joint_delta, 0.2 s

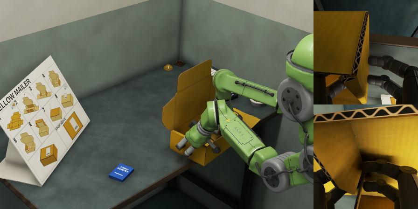R joints -17 -2 65 33 27 -112 -40, 551 -98 806, 10 -15 -98, -4 99 -15, 0, tips 18 -15 128, 18 1 122, -18 3 124, -18 -13 131. L joints -13 -35 70 68 22 -85 -50, 530 109 833, 50 -6 -86, -2 100 -9, 9, tips 18 10 129, 18 -16 128, -18 -13 129, -18 10 129. Torso joints 690. Base. Camera -430 1244 1876, 61 -62 -50, -70 -72 3

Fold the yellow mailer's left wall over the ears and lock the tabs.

R501499487501495518492499t500512494i500490497m500488494r500525482 L500502500499501499500491t500489492i500516492m500520487r500479485 B500500500
